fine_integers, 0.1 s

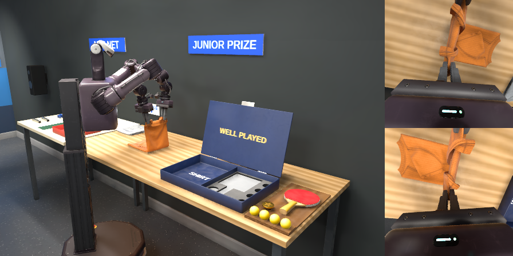R 324 104 1009, 17 5 -98, 72 -69 9, 5. L 442 176 1008, -12 -13 -98, -61 79 -3, 7. Base. Camera 113 -1845 1500, 24 93 -27, 97 -25 -1
32353,10373,100892,28574,12328,2751,509,44248,17637,100827,9555,-28225,1218,718,0,0,0

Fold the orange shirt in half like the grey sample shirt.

32421,10212,100827,28551,12352,2746,0,44320,17472,100845,9568,-28228,1218,620,-2,14,-3
